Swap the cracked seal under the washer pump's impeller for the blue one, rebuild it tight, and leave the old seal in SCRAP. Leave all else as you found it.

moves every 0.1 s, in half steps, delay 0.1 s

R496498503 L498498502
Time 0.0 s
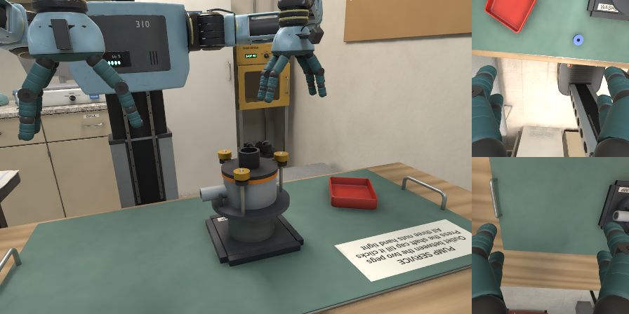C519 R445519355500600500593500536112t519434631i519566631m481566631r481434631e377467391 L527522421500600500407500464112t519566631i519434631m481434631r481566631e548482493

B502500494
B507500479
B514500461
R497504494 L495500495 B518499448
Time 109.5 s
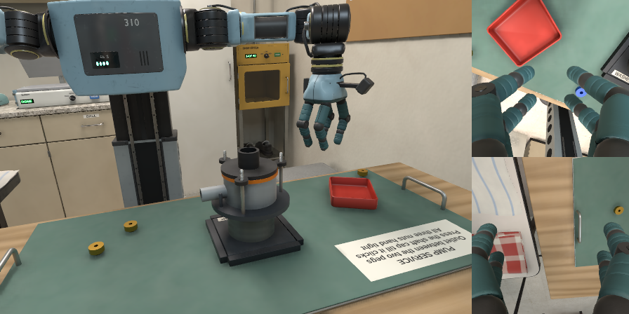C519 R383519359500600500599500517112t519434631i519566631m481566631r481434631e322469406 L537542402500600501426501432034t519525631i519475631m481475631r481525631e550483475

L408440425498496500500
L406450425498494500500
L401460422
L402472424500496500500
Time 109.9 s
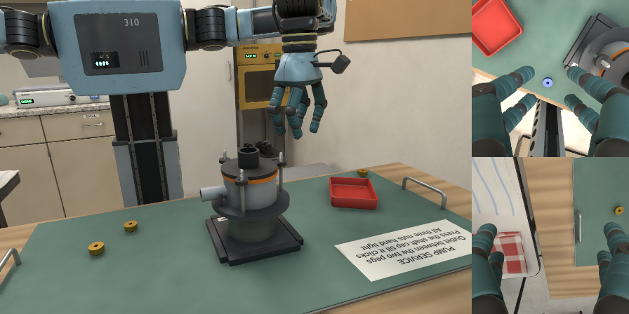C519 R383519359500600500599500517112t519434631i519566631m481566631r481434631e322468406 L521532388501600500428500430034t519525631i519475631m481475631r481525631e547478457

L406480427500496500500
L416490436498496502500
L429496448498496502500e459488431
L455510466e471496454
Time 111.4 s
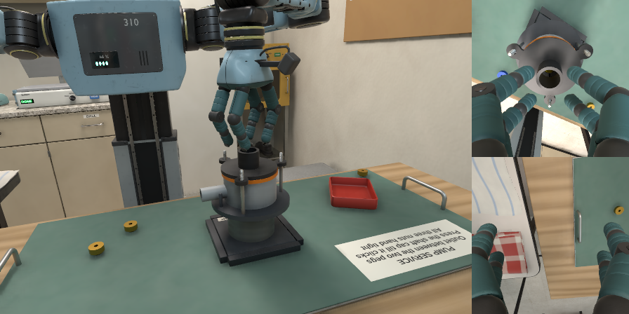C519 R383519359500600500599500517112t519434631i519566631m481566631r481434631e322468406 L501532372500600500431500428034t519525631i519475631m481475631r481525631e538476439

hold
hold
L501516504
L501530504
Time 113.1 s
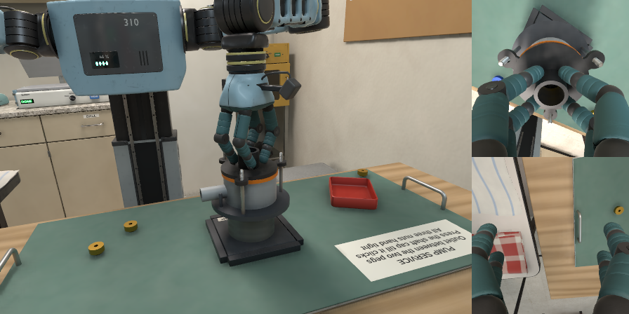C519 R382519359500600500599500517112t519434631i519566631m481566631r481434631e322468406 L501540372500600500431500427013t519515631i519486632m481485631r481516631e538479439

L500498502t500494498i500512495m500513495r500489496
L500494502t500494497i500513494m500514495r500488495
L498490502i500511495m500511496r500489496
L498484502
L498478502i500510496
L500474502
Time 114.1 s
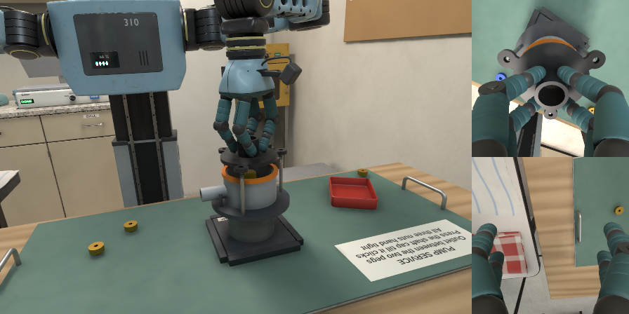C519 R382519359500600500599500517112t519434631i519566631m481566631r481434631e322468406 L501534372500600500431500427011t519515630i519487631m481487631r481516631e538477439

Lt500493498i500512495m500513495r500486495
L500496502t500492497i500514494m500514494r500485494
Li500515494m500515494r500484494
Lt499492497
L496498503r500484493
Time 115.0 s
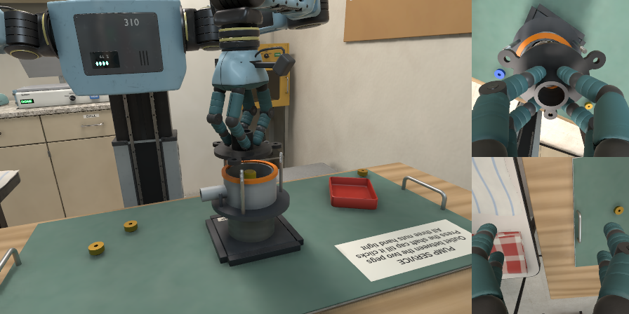C519 R383519359500600500599500517112t519434631i519566631m481566631r481434631e322468406 L496532370500600500431500427011t519514630i519488631m481487631r481515631e536476436

L391498476
L381500473e431490433
L379508474
L387522474498500500500
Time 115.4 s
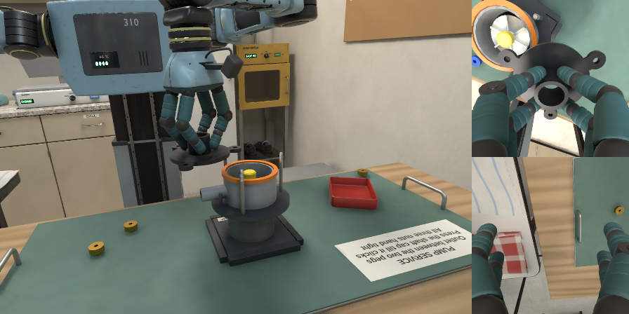C519 R382519359500600500599500517112t519434631i519566631m481566631r481434631e322468406 L476532365500600501431501427011t519514630i519488631m481487631r481515631e525475425

L410556481
L437588487
L461612494
L475620498
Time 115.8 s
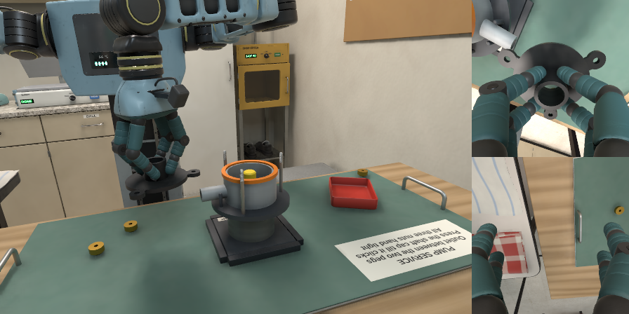C519 R382519359500600500599500517112t519434631i519566631m481566631r481434631e322468406 L463545362501600501431501427011t519514630i519488631m481487631r481515631e515480417

L484616498
L488606500
L492590501
L496574503
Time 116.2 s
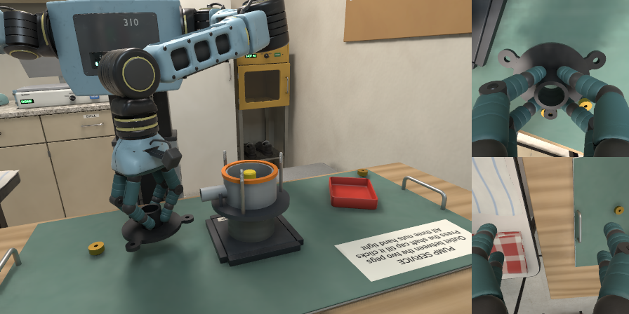C519 R382519359500600500599500517112t519434631i519566631m481566631r481434631e322468406 L460564361500600501431501427011t519514630i519488631m481487631r481515631e511489415

L500554502
L500536502
L502520502
Lt500495498i500509496m500509496r500490496
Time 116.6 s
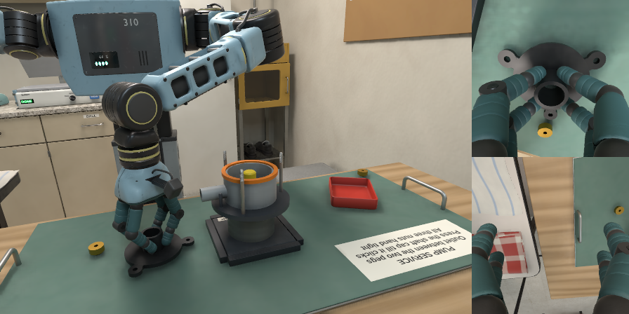C519 R382519359500600500599500517112t519434631i519566631m481566631r481434631e322468407 L460572361500600500431500427011t519514630i519488631m481487631r481515631e509493415

Lt500498500i500503499m500503499r500497499
Lt500501500i500499500m500499500r500501500
Lt500503500i500497500m500497500r500503500
Lt500505500i500495500m500495500r500505500
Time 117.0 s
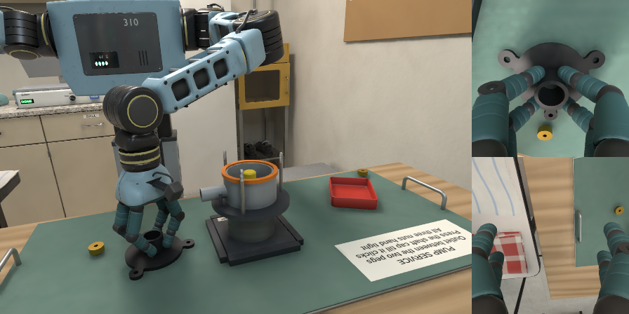C519 R382519359500600500599500517112t519434631i519566631m481566631r481434631e322468406 L460572361500600500431500427015t519516630i519485631m481485631r481517631e509493415

Lt500510500i500488500m500489500r500509500
Lm500489500r500509500
Lt500504500i500493500m500494500r500505500
Li500498500r500501500
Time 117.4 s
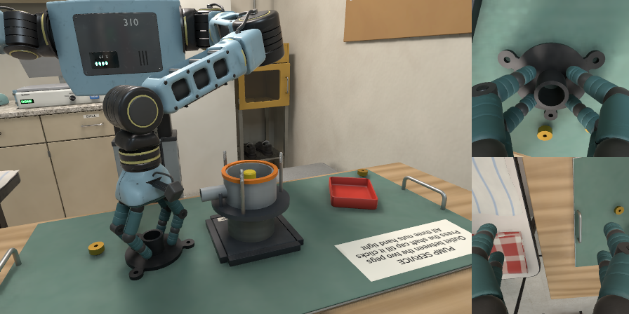C519 R382519359500600500599500517112t519434631i519566631m481566631r481434631e322468406 L460572361500600500431500427034t519525630i519475631m481475631r481526631e509493415

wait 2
L501480504t500513501i500488500m500487500r500512500
L503458504t500525501i500476500m500476500r500524500
L505428503500498500500t500529500i500470500m500470500r500530500
L513406504500496500500
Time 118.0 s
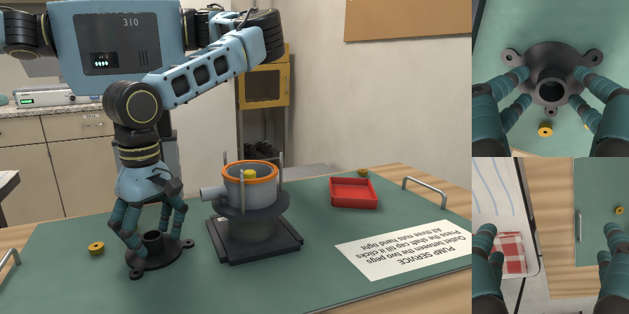C519 R382519359500600500599500517112t519434631i519566631m481566631r481434631e322468406 L460568361500600500431500427065t519542632i519461632m481460632r481539632e511491415

L519390507500494500500
Re504498497 L526384508500492500500e526442514
L530380510500490500500
L538384512502486500500
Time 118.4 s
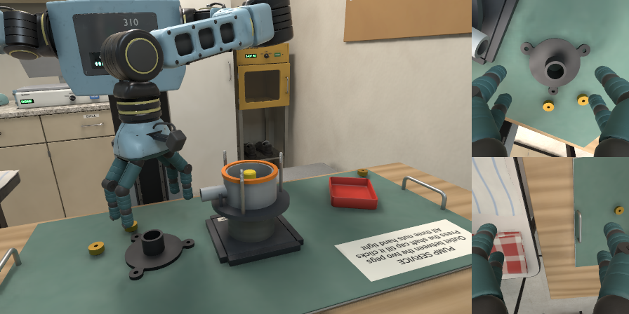C519 R382519359500600500599500517112t519434631i519566631m481566631r481434631e322468407 L463549362500600499434499425096t519556631i519444631m481444631r481556631e516481418

L561408517502478500500
L586440523502470500500
L607470528502464500500
L616488529502460500500
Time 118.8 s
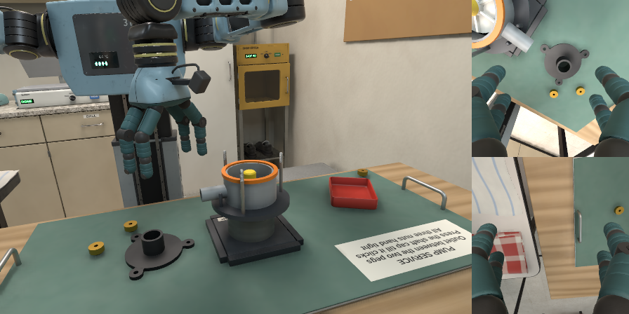C519 R382519359500600500599500517112t519434631i519566631m481566631r481434631e322468407 L474535365500600499445500416096t519556631i519443631m481443631r481556631e526476425

L614496529502460500500
L605500529500462500500
L589502525500468500500
L572506522500474500500
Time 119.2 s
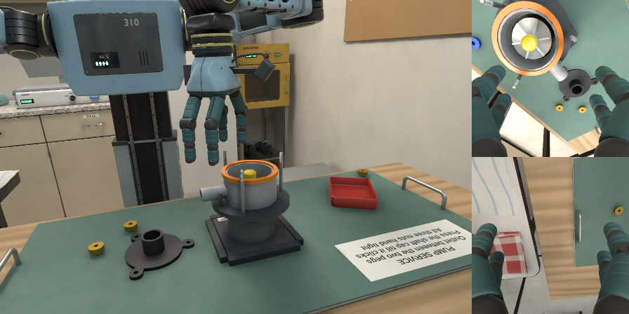C519 R383519359500600500599500517112t519434631i519566631m481566631r481434631e322468407 L493534370500600500466499406096t519556631i519443631m481443631r481556631e536477436

L546516513502484498500
L523524507502492498500
L507520503
hold
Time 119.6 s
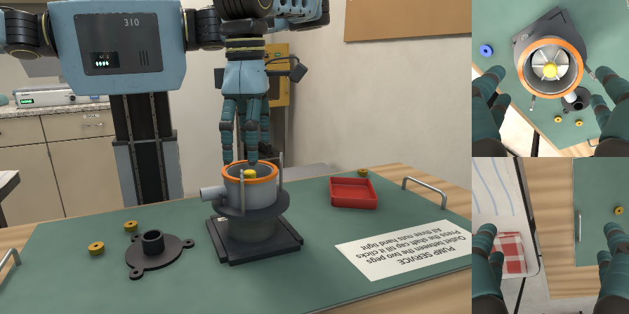C519 R383519359500600500599500517112t519434631i519566631m481566631r481434631e322468406 L501537372500600500475500403096t519556631i519443631m481443631r481556631e538478439

hold
hold
L500522502e497502496
L500546502e497512494
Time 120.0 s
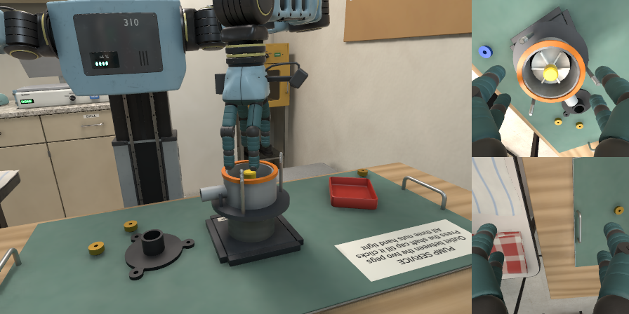C519 R382519359500600500599500517112t519434631i519566631m481566631r481434631e322468407 L501538372500600500475500403096t519556631i519443631m481443631r481556631e538478439

L498554502e497514494
L498548502
L498534502
L500526502t500495500i500504500m500504500r500495500
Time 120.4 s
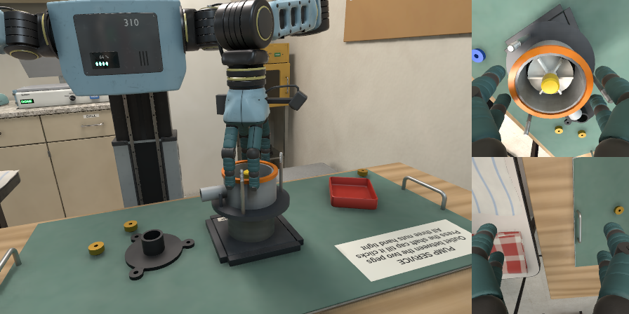C519 R383519359500600500599500517112t519434631i519566631m481566631r481434631e322468407 L501547372501600500475501403096t519556631i519443631m481443631r481556631e538481438

L500518502
L498512502t500495500i500504500m500504500r500495500
L498506502t500495500i500504500m500504500r500495500
Lt500494500i500504500m500504500r500495500
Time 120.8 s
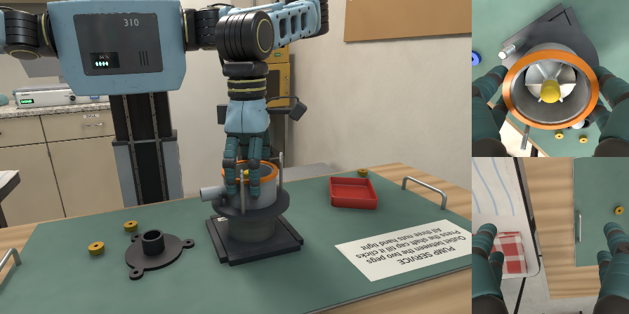C519 R383519359500600500599500517112t519434631i519566631m481566631r481434631e322468407 L501550372501600500475500403086t519550631i519448631m481448631r481551631e538482438

Lt500495500i500504500m500504500r500495500
Lt500499500i500499500m500504500r500495500
Lt500497500i500503500r500497500
Lt500492501i500512501m500511501r500489501
Lt500486500i500521500m500519500r500481500
Lt500485500i500522500m500522500r500478500
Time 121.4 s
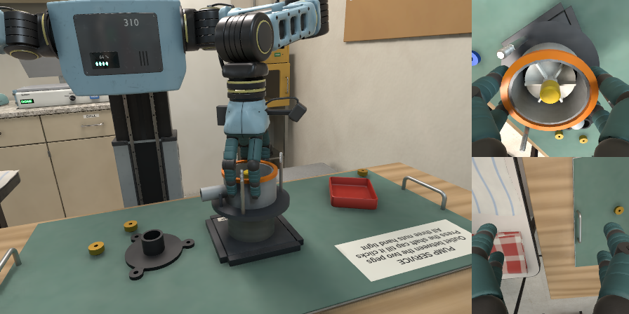C519 R383519359500600500599500517112t519434631i519566631m481566631r481434631e322468407 L501550372500600500475500403077t519545631i519452631m481452631r481546631e538482438

L500494502
L500488502i500521500r500480499
L500480502
L498472502
L499460504
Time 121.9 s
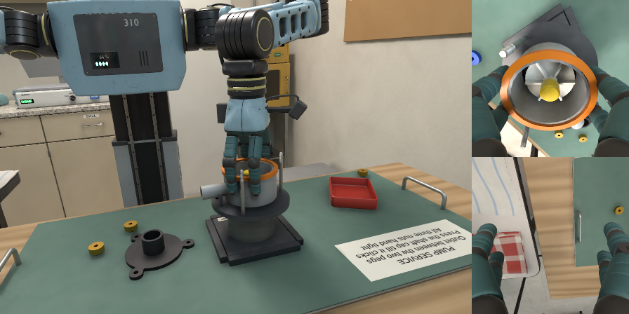C519 R383519359500600500599500517112t519434631i519566631m481566631r481434631e322468407 L501549371500600500475500403077t519545631i519452631m481452631r481545631e538481438

L501450504
L500442502
L500440502
L498440502
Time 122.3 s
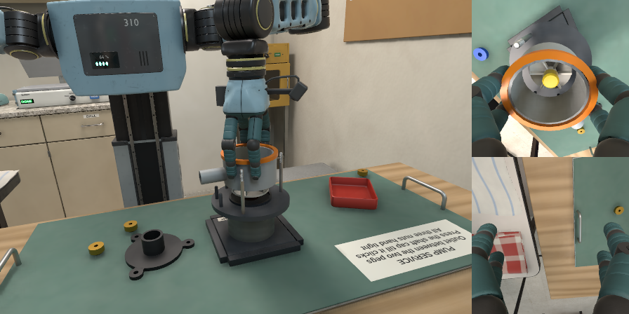C519 R383519359500600500599500517112t519434631i519566631m481566631r481434631e322468407 L501540372500600500475500403077t519545631i519452631m481452631r481545631e538478439

L500442502
L500454502
L500468502
L498482502
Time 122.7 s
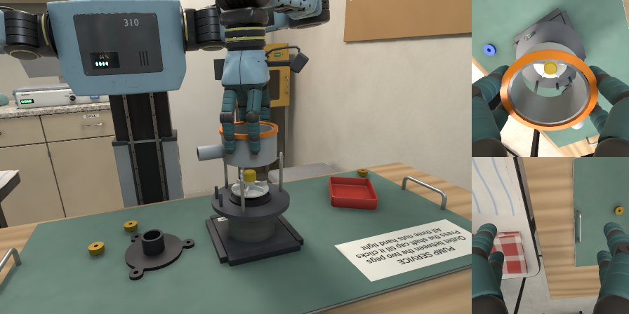C519 R382519359500600500599500517112t519434631i519566631m481566631r481434631e322468407 L501531372500600500475500403077t519545631i519452631m481452631r481545631e538475439

hold
hold
hold
L486494512
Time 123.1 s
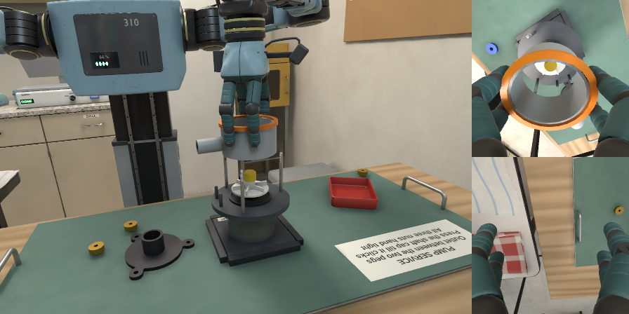C519 R383519359500600500599500517112t519434631i519566631m481566631r481434631e322468407 L501529372500600500475500403077t519545631i519452631m481452631r481545631e538475439

L467492523
L439492541
L419494557e495488497
L403498567500498502500
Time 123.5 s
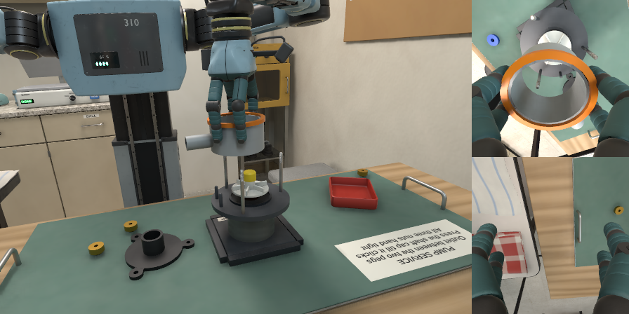C519 R383519359500600500599500517112t519434631i519566631m481566631r481434631e322468407 L493528377501600500475500403077t519545631i519452631m481452631r481545631e538474439

L394500573
L390502575
L394510573
L416542559
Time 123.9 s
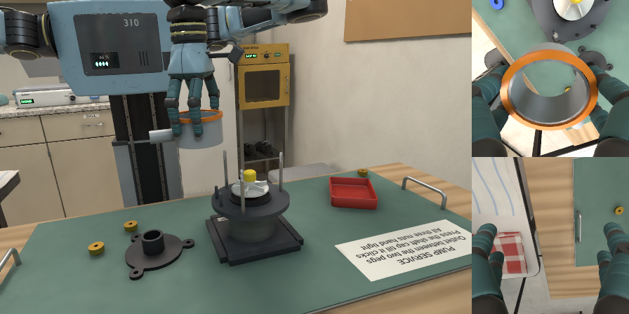C519 R382519359500600500599500517112t519434631i519566631m481566631r481434631e322468406 L474529389500600500476500403077t519545631i519452631m481452631r481545631e535473436

L441580541
L467612525e486540476
L484624515e487542480
L493622509
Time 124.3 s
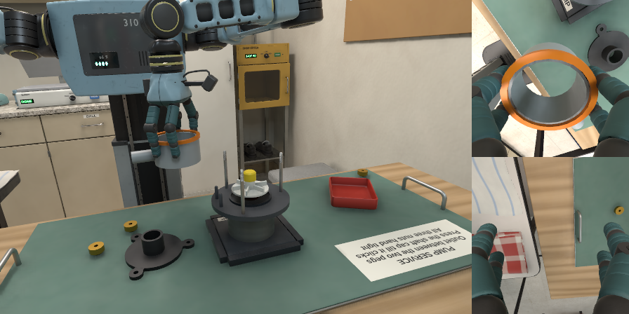C519 R382519359500600500599500517112t519434631i519566631m481566631r481434631e322468406 L466546395500600500476501403077t519545631i519452631m481452631r481545631e532478431

L495612507
L497596505
L499580504
L501558504
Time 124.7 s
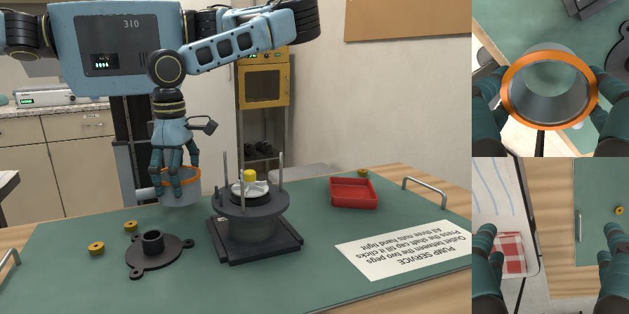C519 R382519359500600500599500517112t519434631i519566631m481566631r481434631e322469407 L465564395500600501476501403077t519545631i519452631m481452631r481545631e530486429

L500540502
hold
L500508502t499490500i500516501m500516501r500485500
Lt500497500i500505500m500505500r500495500
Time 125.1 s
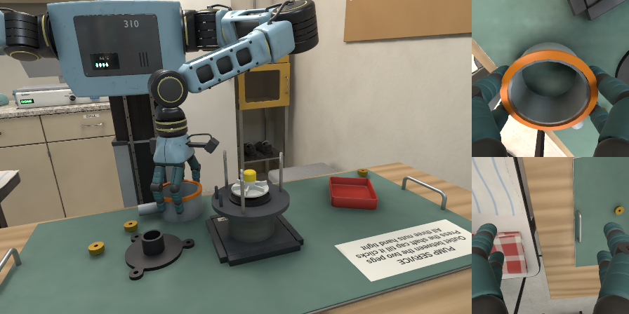C519 R382519359500600500599500517112t519434631i519566631m481566631r481434631e322469407 L465569395500600500476500403077t519545631i519451631m481452631r481545631e529488428

Lt500501500i500499500m500499500r500501500
Lt500503500i500497500m500497500r500503500
Lt500505500i500496500m500496500r500505500
Lt500512500i500490500m500490500r500510500
Li500490500r500510500
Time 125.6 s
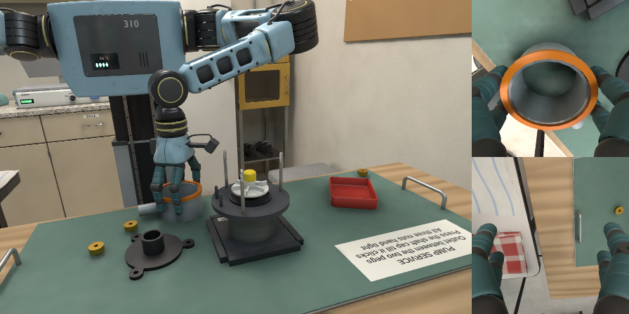C519 R382519359500600500599500517112t519434631i519566631m481566631r481434631e322469407 L465569395500600500476500403089t519552631i519446631m481446631r481551631e529488428

Lt499506500i500496500m500497500r500506500
Lt499501500i500502500
hold
Lt500499500
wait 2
L500480502
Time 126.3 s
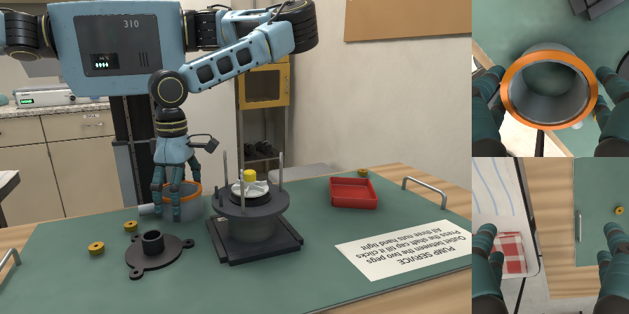C519 R382519359500600500599500517112t519434631i519566631m481566631r481434631e322469407 L465569395500600500476500403097t519557631i519444631m481443631r481557631e529488428

L502460502
L508432497500502500500
L517414491500506500500t500494500i500505500m500506500r500495500
L532402483500514500500t500488500i500511500m500512500r500489500
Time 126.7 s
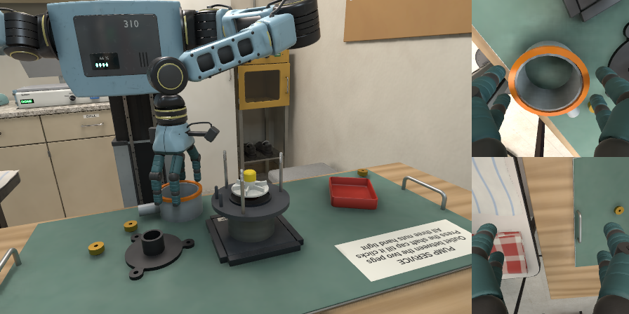C519 R382519359500600500599500517112t519434631i519566631m481566631r481434631e322469407 L466559394500600500475500403095t519556631i519444631m481444631r481556631e531484430

L547398475500522500500t500488500i500511500r500489500e523452529
L556398467500526498500t500488500i500511500m500511500r500489500e521454529
L561402463500528498500t500488500i500511500m500511500r500489500
L572420457500534498500t500488500i500511500m500511500r500489500
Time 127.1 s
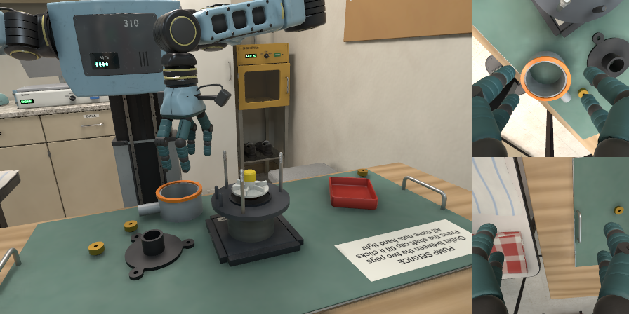C519 R382519359500600500599500517112t519434631i519566631m481566631r481434631e322469407 L475542389500600500462500408066t519540631i519457631m481457631r481543631e536476435

L583442449500540500500t500488500i500511500m500512500r500489500
L591468446500542500500t500488500i500512500m500512500r500489500
L589490446500540500500t500495500i500512500m500512500r500488500
L576510456500534498500t500495500i500505500m500505500r500489500
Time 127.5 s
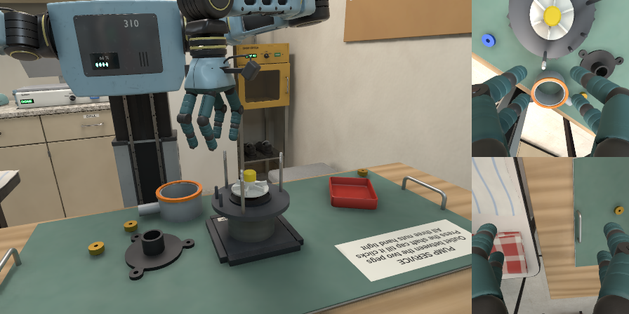C519 R382519359500600500599500517112t519434631i519566631m481566631r481434631e322469407 L490534379499600500441500420039t519526631i519471632m481471631r481531632e538476440

L556522467500526498500t500497500i500506500m500506500r500494500
L532530481500516498500t500497499i500504499m500503499r500497499
L513530494t500494499i500510498m500510498r500492498
L504522501t500499500i500502500m500502500r500499500
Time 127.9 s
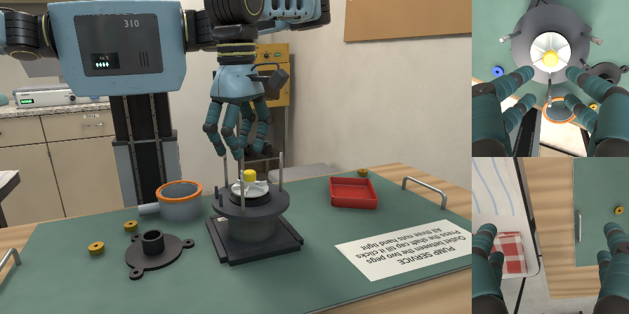C519 R383519359500600500599500517112t519434631i519566631m481566631r481434631e322469407 L498538375500600501431500427029t519522631i519477631m481477631r481523631e539478440

L500510502
hold
Lr500501500
Lt500501500
L498502502
L498514502
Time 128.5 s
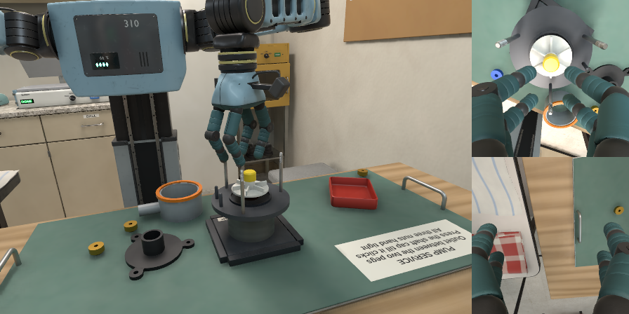C519 R382519359500600500599500517112t519434631i519566631m481566631r481434631e322469407 L498540375500600500431500427029t519523631i519477631m481477631r481523631e539478439

L498528502
L498534502
L498530502
L499524504
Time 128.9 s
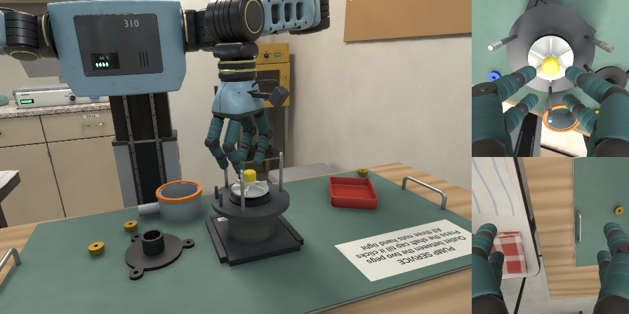C519 R383519359500600500599500517112t519434631i519566631m481566631r481434631e322469407 L498544375500600500431500427030t519523631i519477631m481477631r481523631e538480439

L501518504t500495500i500506500m500505500r500495500
L500512502
L500508502t500495500i500506500m500505500r500495500
Lt500495500i500506500m500505500r500495500
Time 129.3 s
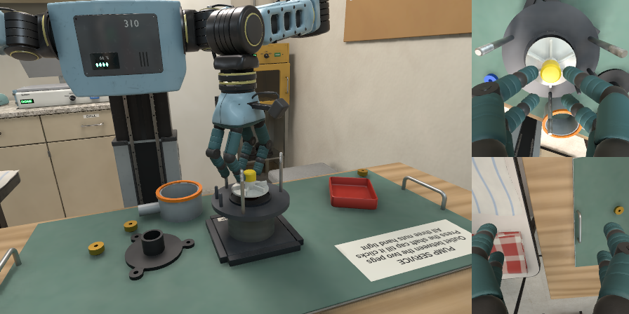C519 R383519359500600500599500517112t519434631i519566631m481566631r481434631e322469407 L498548375500600500431500427021t519519631i519482631m481481631r481519631e538481439

Lt500495500i500506500m500505500r500495500
Lt500500499i500500499m500505500r500495500
Lt500501500i500500499m500505500r500495500
Lm500505500r500495500
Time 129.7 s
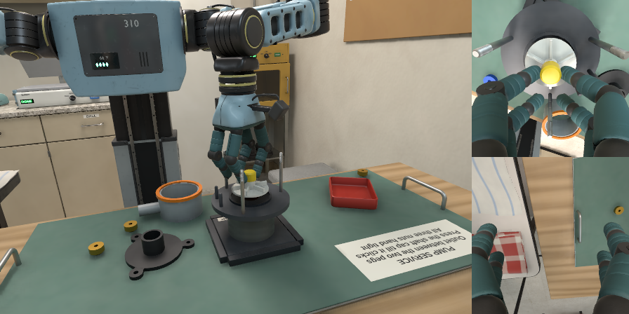C519 R382519359500600500599500517112t519434631i519566631m481566631r481434631e322469407 L498548375500600500431500427018t519518631i519483632m481486631r481514631e539481439

Lm500505500r500495500
Lm500505500r500495500
Lm500505500r500495500
Lm500505500r500495500
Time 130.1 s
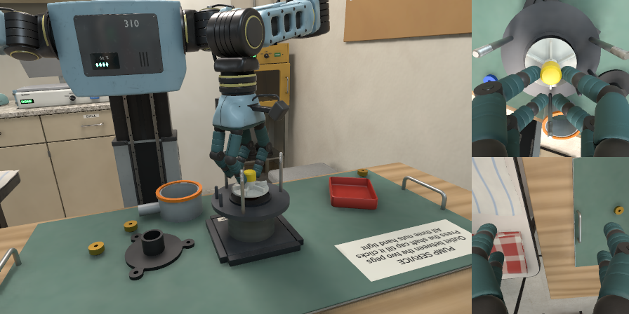C519 R383519359500600500599500517112t519434631i519566631m481566631r481434631e322469407 L498548375500600500431500427019t519518631i519483631m481492631r481508631e539481439

Lt500486494i500520491m500519489r500482490
Lt500473486i500538477m500535473r500466474
Lt500466478i500547462m500543457r500458457
Lm500541458r500459458
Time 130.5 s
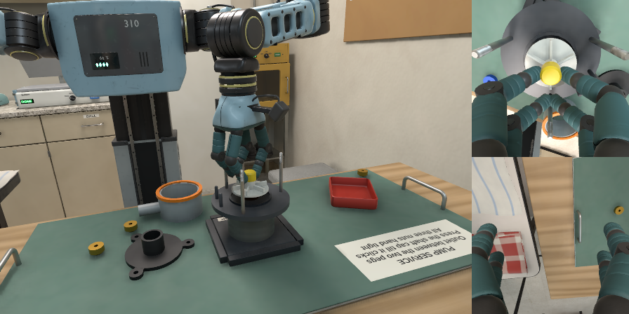C519 R383519359500600500599500517112t519434631i519566631m481566631r481434631e322469407 L498548375500600500431500427013t518515630i519485630m481496630r481505630e538481439

Lr500459459
L498496502498500500500t500468480
Lm500541459
hold
hold
